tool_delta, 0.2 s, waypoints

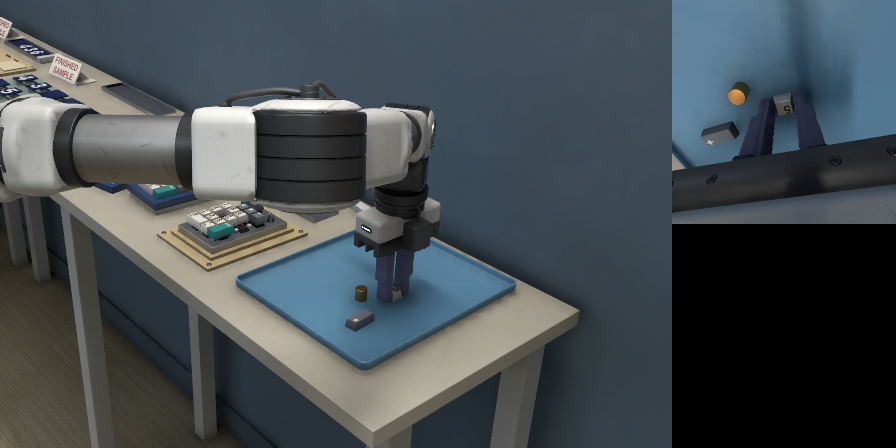R 96 574 954, 0 100 0, 76 0 65, 21. Base. Camera 593, 1 45 89, 100 -3 0

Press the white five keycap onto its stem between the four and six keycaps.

R500500501500500500500 B499500500
